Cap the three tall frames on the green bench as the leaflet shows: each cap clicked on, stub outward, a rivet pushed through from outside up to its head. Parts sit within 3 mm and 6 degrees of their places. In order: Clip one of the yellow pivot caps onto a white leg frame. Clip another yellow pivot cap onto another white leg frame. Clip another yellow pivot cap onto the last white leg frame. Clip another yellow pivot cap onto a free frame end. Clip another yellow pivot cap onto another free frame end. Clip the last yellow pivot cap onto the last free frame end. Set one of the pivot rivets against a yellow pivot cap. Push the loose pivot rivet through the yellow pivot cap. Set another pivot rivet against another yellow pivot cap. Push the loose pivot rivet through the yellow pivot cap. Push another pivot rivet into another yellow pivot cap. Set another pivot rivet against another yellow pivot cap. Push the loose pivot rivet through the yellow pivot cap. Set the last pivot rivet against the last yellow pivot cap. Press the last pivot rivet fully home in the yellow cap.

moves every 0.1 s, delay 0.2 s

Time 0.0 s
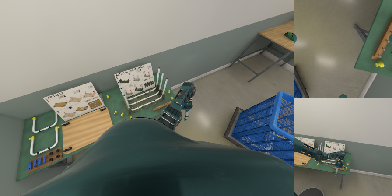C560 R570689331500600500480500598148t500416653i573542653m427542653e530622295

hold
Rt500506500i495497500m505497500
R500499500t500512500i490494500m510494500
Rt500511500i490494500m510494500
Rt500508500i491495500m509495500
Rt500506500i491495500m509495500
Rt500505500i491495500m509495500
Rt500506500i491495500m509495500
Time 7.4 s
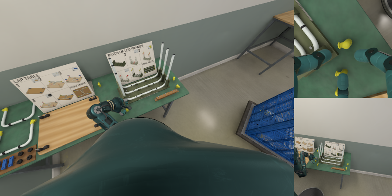C560 R449660325513595529436530429042t500471653i525515652m475515652e476640262

R444508528491485501500
R448511531489486502500
R455512532488487503500
R463512530488489504500
R473511524490491505500
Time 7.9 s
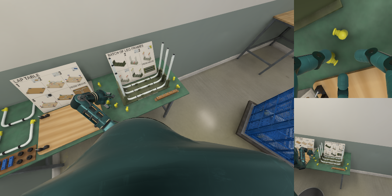C560 R420664337507599515458516411042t500471653i525515652m475515652e457628277

R482508518492494505500
R490505511495497504500
R495502506
hold
R500500501500500501500
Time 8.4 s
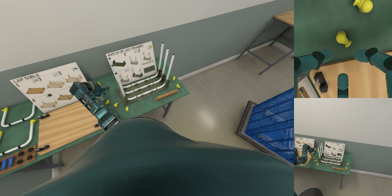C560 R408668346501600500468500405042t500471653i525515652m475515652e451620286

hold
hold
R506509501500501500500
R511518503500503500500
R514522503500504500500
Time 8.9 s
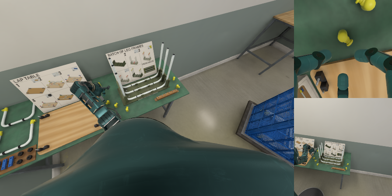C560 R408668347500600500469500405042t500471653i525515652m475515652e452620287

R513521504500503500500
R509522502
R504523501
R501522500
R500519500
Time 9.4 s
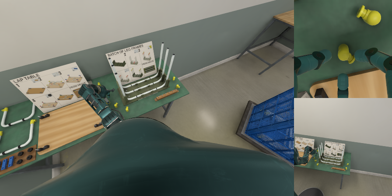C560 R414679348500600500464500407042t500471653i525515652m475515652e455623286

R499514500
R500509500
R500504500
hold
hold
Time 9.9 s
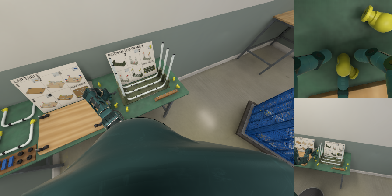C560 R414688348500600500464500407042t500471653i525515652m475515652e455622287

hold
Rt500506499i496498500m504498500
hold
Rt500505500i496498500m504498500
Rt500504500i496498500m504498500
Rt500504500i496498500m504498500
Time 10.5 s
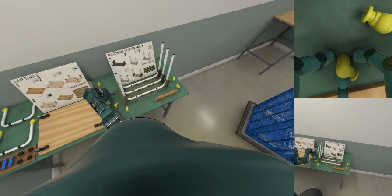C560 R414688348500600500464500407033t500476652i522513652m478513652e455622287

Rt500505500i496498500m504498500
Rt500504500i496498500m504498500
Rt500504500i496498500m504498500
Rt500504500i496498500m504498500
Rt500505500i496498500m502499500
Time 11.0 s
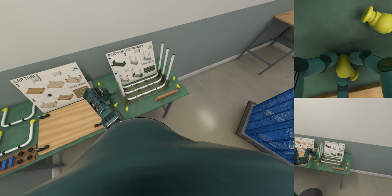C560 R414688348500600500464500407020t500483652i517510652m483510652e455622287

Rt500507497i491495495m509495495
Rt500514492i481489488m519489488
Rt500520487i474485481m527485481
Rt500519489i475486483
Rt500517490m526485483
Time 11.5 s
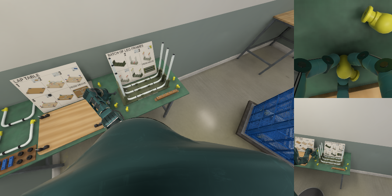C560 R414688348500600500464500407015t500486651i514508652m485509652e455622287

hold
R500497500
R500492500
R500487500
R500481500
R500482500
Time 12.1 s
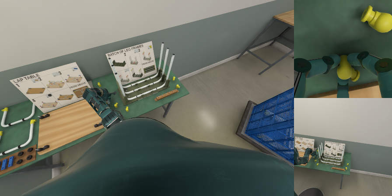C560 R414687348500600500464500407015t500486651i514508652m485509652e455623286

hold
R500498500
hold
hold
R500498500i475487483m526486482
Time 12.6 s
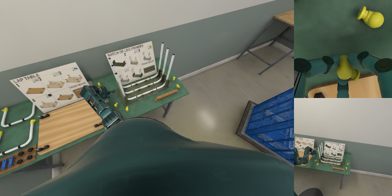C560 R414680348500600500464500407015t500486651i514508652m485509652e456623286

R500493500i475487483m526486482e500493500
R500485500i475487483m526486482e500484500
R500478500i475487483e500478500
R501473500i475487483e500478500
R501474500i475488483e500479500
R500478500i475488483m526486482e500479500
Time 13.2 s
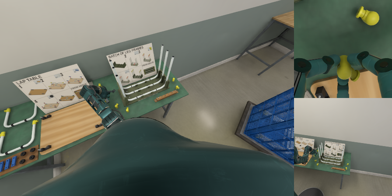C560 R414680348500600500464500407015t500486651i514508652m485509652e455622286

R500479500i475488483m526486482e500479500
R500478500i475488483m526486482e500478500
R500478500i475488483m526486482e500477500
R500479500i475488483m526486482e500477500
R500477500i475488483m526486482e500478500
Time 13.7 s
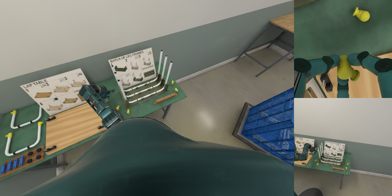C560 R414679348500600500464500407015t500486651i514508651m485509652e456622286

R500479500i475488483m526486482e500478500
R500485500i475488483m526486482e500479500
Ri475488483m526486482e500487500
Ri475488483m526486482
R500500500i475489483m526486482
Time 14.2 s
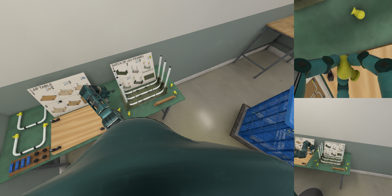C560 R414680348500600500464500407015t500486651i514508651m485509652e455622286

Ri475489483m527486482
Ri475489483m527486482
R500498500500501500500i475489484m527486482
R496491503501503500500i475489484m527486482
R492482507501505500500i475489484m527486482
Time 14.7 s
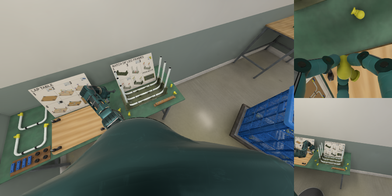C560 R414681348500600500464500407015t500486651i514508651m485509652e455623286

R488471512501507500500i474489484m527486482
R487462517501508501500i474489484m527486482
R488454521502510503500i474489484m527486482
R492451525502511504500i474489484m527486482
R497449529502511504500i474489484m527486482
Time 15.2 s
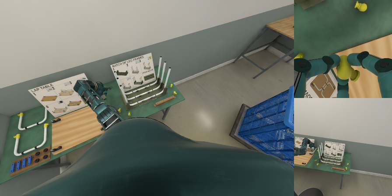C560 R409667354499600502454501411015t500486651i514508651m485509652e449613293

R502450530502511504500i474489484m527486482
R507450531503511503500i474490484m527486482
R511450531503510503500i474490484m527487482
R516450529503509502500i474490484m527487482
R520451527502509502500i474490484m527487482
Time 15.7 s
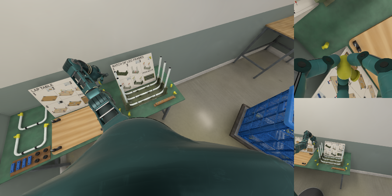C560 R409641370493599508437501422015t500486651i514508651m485509652e445596305

R528455523500510501500i474490484m527487482
R536460520498512500500i474490484m527487482
R539474514495513498500i474490484m527487482
R539487509493513496500i474490484m527487482
R533498505493510496500i474490484m527487482
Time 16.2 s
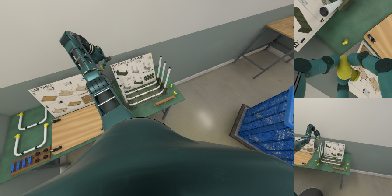C560 R423618382492599509423500436015t500486651i514508651m485509652e450581316

R525504503495507496500i474490484m527487482
R515505501497504497500i474490484m527487482
R507504500498502498500i474490484m527487482
Ri474490484m527487482
R500500500500500499500i474490484m527487482
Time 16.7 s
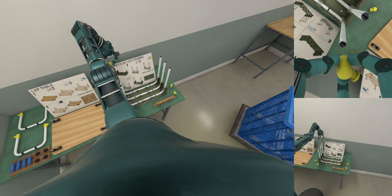C560 R437617384499600500415500448015t500486651i514508651m485509652e454576319

Rt499516491i474490484m528487482
Ri474490484m528487481
R501502500i474491484m528487481
R503514499500497501500i474491484m528487481
R506526498500495502500i474491484m528487481
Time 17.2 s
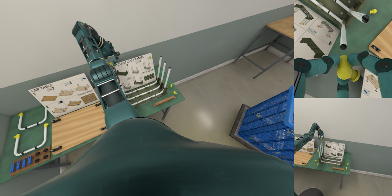C560 R437618384500600500415500448015t500486651i514508651m485509652e454576320

R505526498499495502500t499516491i474491484m528487481
R502515499t499516491i474491484m528487481
R500507500t499516491i474491484m528487481
R499506500t499516491i474491484m528487481
R499506500t499516491i474491484m528487481
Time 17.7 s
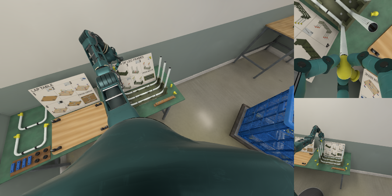C560 R438627383498600499418498443015t500486651i514508651m485509652e456585318

R500507500t499516491i474491484m528487481
R500505500t499516491i474491484m528487481
Rt499516491i474491484m528487481
Rt499516491i473491484m528487481
Rt499516491i473491484m528487481
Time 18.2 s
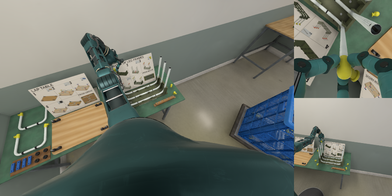C560 R438630384498600499418498443015t500486651i514508651m485509652e457586318

R500501500t499516491i473491484m528487481
R500505500t499516491i473491484m528487481
R500510500501501500500t499516491i473491484m528487481
R500513500t499516491i473491484m528487481
R500512500t499516491i473491484m528487481
R500509500t499516491i473491484m528487481
R500508500t499516491i473491484m528487481
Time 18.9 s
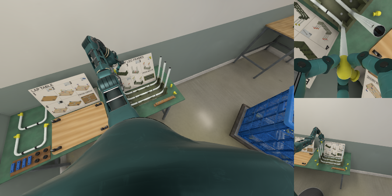C560 R438634384498600500417499444015t500486651i514508651m485509652e457588317

R500509500t499516491i473491484m528487481
R500511499t499516491i473491484m527487482
R501512500i473491484m527487482
Rt499515492i473491484m527487482
Rt499515492i473491484m527487482
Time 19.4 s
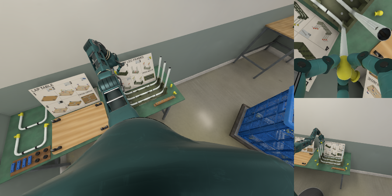C560 R438637384498600501417499444015t500486651i514508651m485509651e457589318

R501510500t499515492i473492484m527487482
Rt499515492i473492484m527487482
Rt499512494i479491489m522490487
R501505500t500505498i491497497m509496496
R501499500t500499500i500500501m500500501
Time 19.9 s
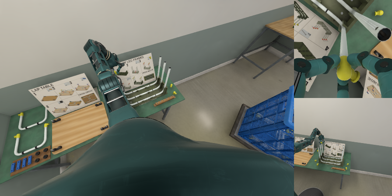C560 R438637384498600501417499444015t500486651i514508651m485509651e457589318

R501499501t500499500i501500500m499500500
Rt500499499i501501499m499500499
Rt500498499i501501499m499501499
R500499499t500494500i504502500m496502500
R500494500t500488501i510506500m490506500
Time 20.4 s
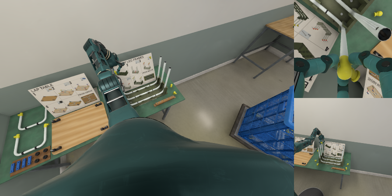C560 R438636384498600500417498444020t500484651i517510651m483510652e457589317

R500487500i508505501m492505501
R500480500t500493501m496503501
R499475499
R490472494501498498500
R479472487502496497500
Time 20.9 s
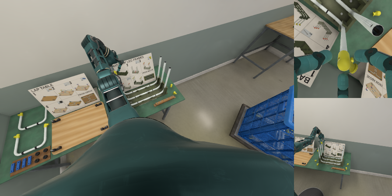C560 R438629383498600500417499444042t500471652i525515652m474515653e456587317

R464483476503494497500
R455498466503494496500
R458520461501496496500
R467536461499498498500
R481548464497500499500
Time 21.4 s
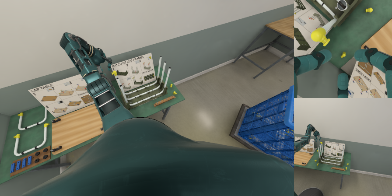C560 R423622372503600505422505437042t500471652i525515652m475515653e448587311

R491553466496502500500
R500556468496502500500
R506556468496502500500
R512556468496501500500
R515554468496501500500
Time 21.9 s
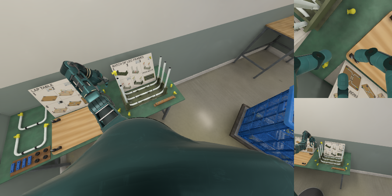C560 R416649353505600500422504438042t500471652i525515652m475515653e445603298

R519553467
R521552467498500501500
R525551467
R528549468500501501500
R535546472501504501500
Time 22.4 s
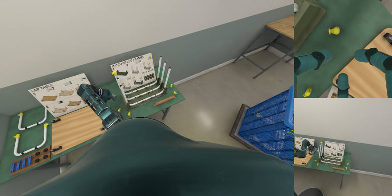C560 R427679335504600494421500439042t500471652i525515652m475515653e459627282

R542542479503507501500
R545534492504508501500
R543527504504507501500
R534519513503504502500
R524513515
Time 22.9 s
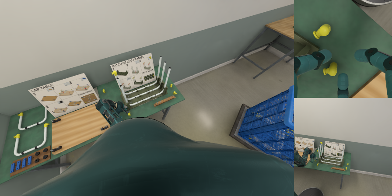C560 R446698327502600498416501447042t500471652i525515652m475515653e473638271

R514507511
R506503506500499500500
R502501503
hold
hold
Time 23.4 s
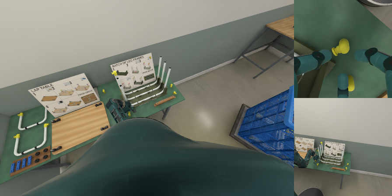C560 R455704332500600500415500448042t500471652i525515652m475515653e479639270

hold
R503506496
R506513493500501500500
R505519494
R502521498
R500521500
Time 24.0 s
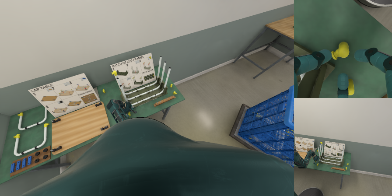C560 R457707331500600500414500448042t500471652i525515652m475515653e480640269

R500519501
R500514500
R500509500
R500504500
hold
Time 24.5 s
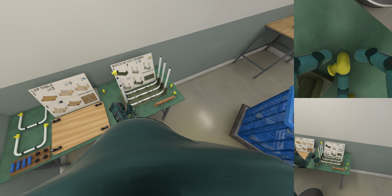C560 R457716330500600500414500448042t500471652i525515652m475515653e479639270

hold
Rt500502500i498499500m503498500
Rt500504500i496498500m505497500
Rt500505500i496498500m505497500
Rt500504500i496498500m505497500
Rt500504500i496498500m505497500
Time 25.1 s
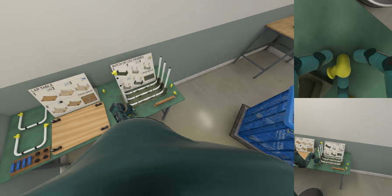C560 R457717330500600500414500448035t500474652i523513652m478513653e479639271

Rt500504500i496498500m505497500
Rt500504500i496498500m505497500
Rt500504500i496497500m505497500
Rt500504500i496497500m505497499
Rt500505500i495497500m503498499
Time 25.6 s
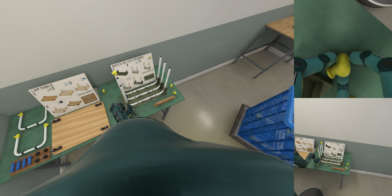C560 R457717330500600500414500448021t500480652i518510653m485509653e479639271

Rt500507497i490495495m510494494
Rt500514492i481489488m520489487
Rt500520488i474485481m527484480
Rm526485481
R500499500m526485482
R500495500i476486483
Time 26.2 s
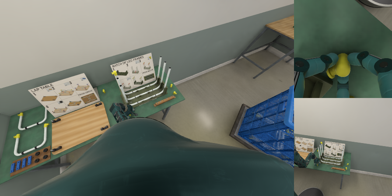C560 R457717330500600500414500448015t500483652i514508652m488507652e479639271

R500490500
R500484500
R499479499501501501500
R494479495505507505500
R489482489508513510500
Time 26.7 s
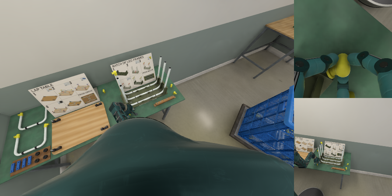C560 R457713330500600500414500448015t500483652i514508652m488507652e480639270

R486487485512520514500
R486491485514525517500
R488491487513527519500
R491489490512527519500
R494487494512528519500
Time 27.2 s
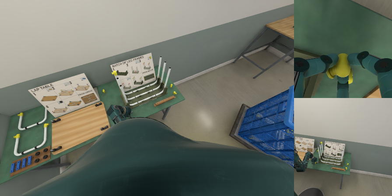C560 R451705325484597519404489473015t500483652i514508652m488507652e486643259

R495484497511528519500
R496481501509528520500
R497479505508528520500
R497477508507529520500
R495476510506528521500
